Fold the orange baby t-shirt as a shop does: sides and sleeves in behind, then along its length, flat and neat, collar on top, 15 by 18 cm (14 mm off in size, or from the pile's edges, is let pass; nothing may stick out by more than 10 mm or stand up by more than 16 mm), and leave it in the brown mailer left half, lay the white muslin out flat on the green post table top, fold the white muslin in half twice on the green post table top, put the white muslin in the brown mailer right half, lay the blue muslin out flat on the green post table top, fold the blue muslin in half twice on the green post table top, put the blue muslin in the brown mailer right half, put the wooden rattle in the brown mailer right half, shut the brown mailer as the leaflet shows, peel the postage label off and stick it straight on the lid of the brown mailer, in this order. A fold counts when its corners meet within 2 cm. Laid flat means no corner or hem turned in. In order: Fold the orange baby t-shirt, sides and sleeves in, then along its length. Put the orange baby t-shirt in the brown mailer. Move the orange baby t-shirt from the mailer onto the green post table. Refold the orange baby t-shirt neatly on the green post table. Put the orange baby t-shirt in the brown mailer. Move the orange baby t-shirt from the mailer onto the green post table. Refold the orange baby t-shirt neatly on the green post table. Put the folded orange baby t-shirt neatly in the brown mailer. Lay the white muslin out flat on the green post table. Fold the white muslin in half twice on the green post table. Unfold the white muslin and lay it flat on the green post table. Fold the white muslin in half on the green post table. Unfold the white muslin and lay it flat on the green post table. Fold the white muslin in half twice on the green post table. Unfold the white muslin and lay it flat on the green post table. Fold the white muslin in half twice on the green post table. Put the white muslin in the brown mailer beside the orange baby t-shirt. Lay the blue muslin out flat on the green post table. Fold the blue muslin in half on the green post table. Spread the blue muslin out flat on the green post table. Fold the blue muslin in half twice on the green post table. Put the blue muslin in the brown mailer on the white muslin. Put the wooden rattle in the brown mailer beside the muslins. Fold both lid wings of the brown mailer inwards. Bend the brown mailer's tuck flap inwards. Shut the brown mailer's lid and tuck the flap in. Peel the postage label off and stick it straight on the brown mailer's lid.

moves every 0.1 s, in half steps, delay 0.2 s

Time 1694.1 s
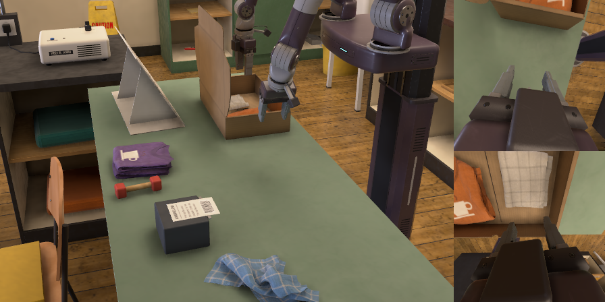C528 R518675739499600500451499587058e551555745 L535673630490593536597501524060e574563630

R517486493500482500500
R513488495500488500503
R508492499500494500500
hold
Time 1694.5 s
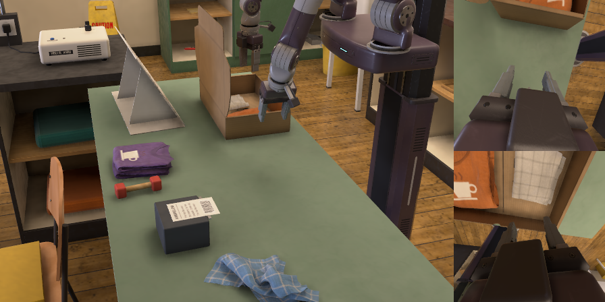C528 R522671737499600500438499578058e554552743 L535673630490593536597502524060e574563630

hold
hold
hold
B500502500
B500507500
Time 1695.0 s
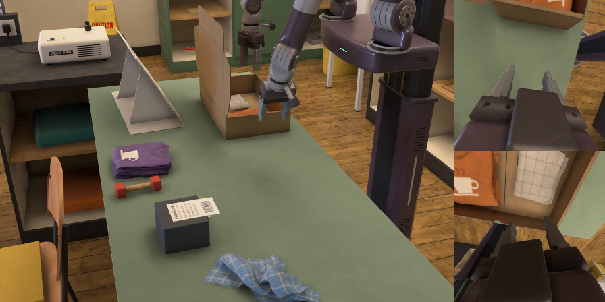C528 R523671736499600500436499577061e554551743 L535673630490593536597502524060e574563630

B501515500
R503498495 B501523500
B501531500
B501538499
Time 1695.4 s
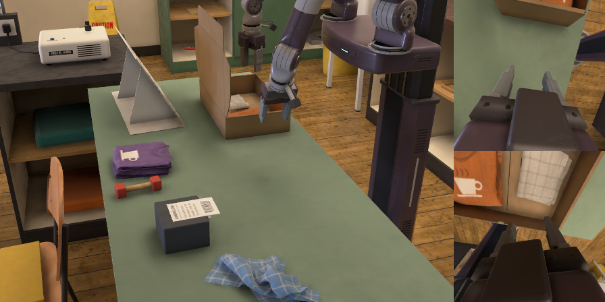C528 R524671731499600500437499577061e556551737 L536673625490593535597502524060e576563624

B502544499
B502550500
B502555500
B503560499
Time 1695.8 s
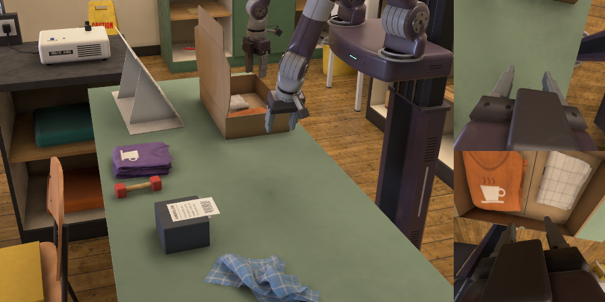C528 R528671712499600500437499577061e560551719 L540673606490593535597502524060e580563605

B503564499
B502566500
B502568500
B503569499
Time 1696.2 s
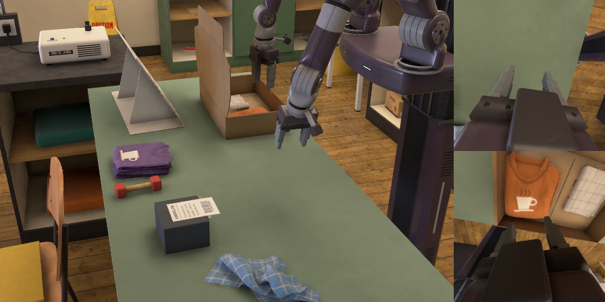C528 R534671684499600500437499577061e565551691 L546673578490593535597501524060e585563578

B503569499
B503569500
B503568500
B503564499
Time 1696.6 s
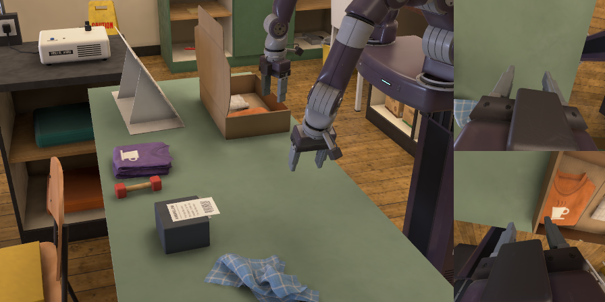C528 R540671654499600500437499578061e572551661 L552673548490593536597502523060e591563548

B502561499
B502557500
B502551500
B502545500
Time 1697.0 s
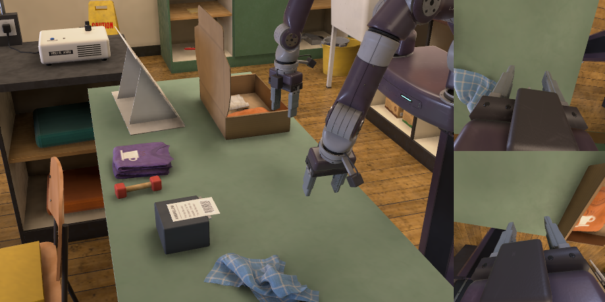C528 R546671627499600501437499578061e577551634 L557673521490593536597502523060e596563521

B502539500
B501533499
B501525499
B501517500
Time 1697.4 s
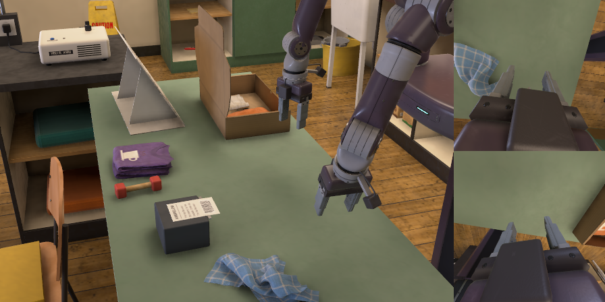C528 R549671610499600501437499578061e581551617 L561673503490593536597501523060e600563504

B500510500
hold
hold
hold
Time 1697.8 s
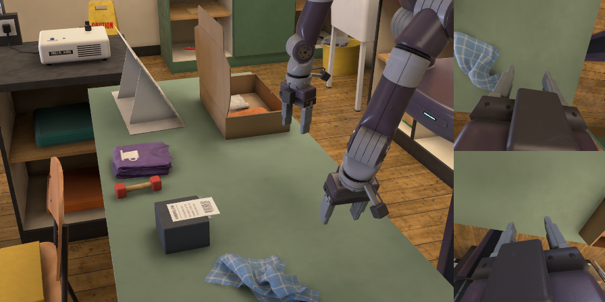C528 R550671605499600501437499578061e582551612 L562673498490593536597502523060e601563499

hold
hold
L492500500496500503500
L480500500493500505500
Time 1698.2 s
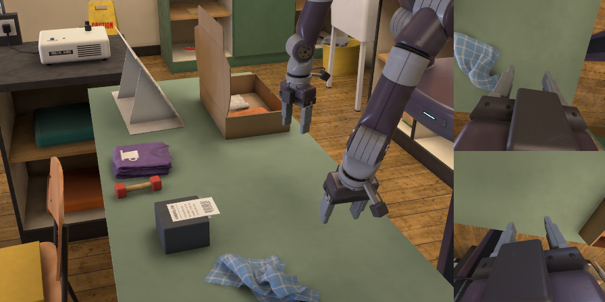C528 R550671605499600500437499578061e582551612 L562673499490593536597502523060e601563499

L469502500491498508500
L461504499487498508497
L453504499486498511500
L451504497484498513500
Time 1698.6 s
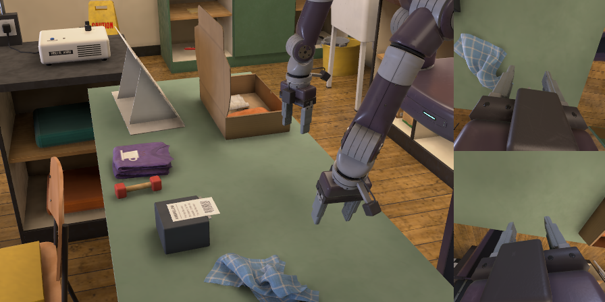C528 R550671605499600500437499578061e582551612 L555674498485595529597508523059e599564501

L453502497484500511500
L457502498486500511500
L465502498490498510500
L478500500493498507500
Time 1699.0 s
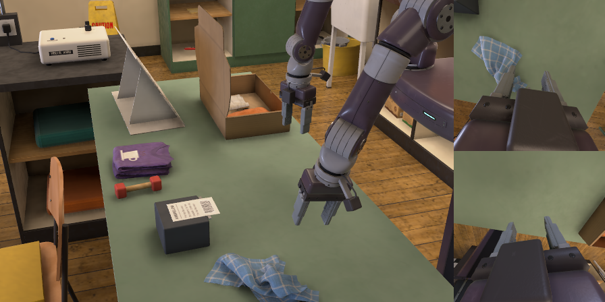C528 R550671605499600500437499578061e582551612 L544675498477596518596518522057e596565505

L490498500
L498498500498500502500
L500498500498500500500
hold
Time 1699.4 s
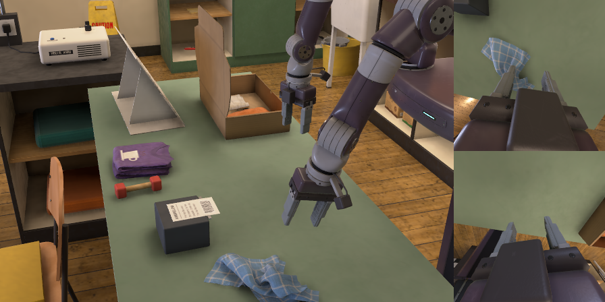C528 R550671605499600500437499578061e582551612 L540675498474595515595522522057e595566506

hold
L502498502 B501501500
B508504500
B521510500
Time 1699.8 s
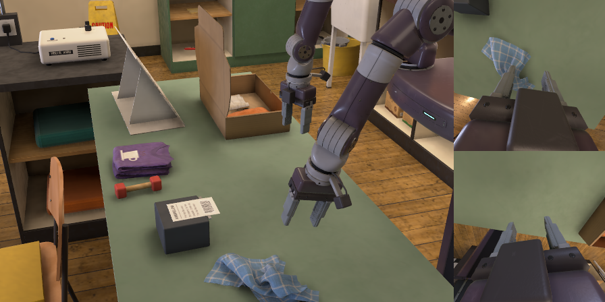C528 R550671605499600500437499578061e582551612 L540675498474596515595522523057e594566506

B535516500
B543520500
B546521501
B542519501
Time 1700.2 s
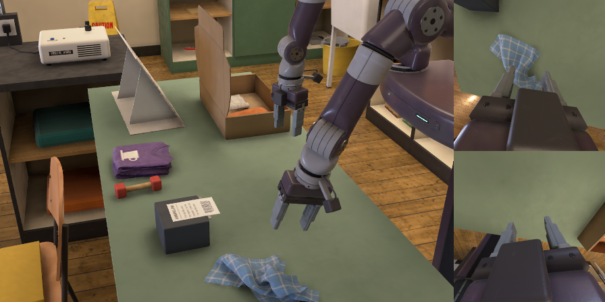C528 R539671596498600500437499578061e570552603 L529675489474595514595522522057e583566497

B533515500
B519509500
hold
hold
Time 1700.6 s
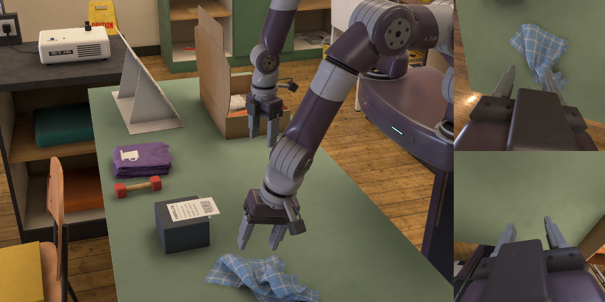C528 R525671585499600501437499578061e558551593 L515676477474596515595522523057e571565487

hold
hold
hold
hold
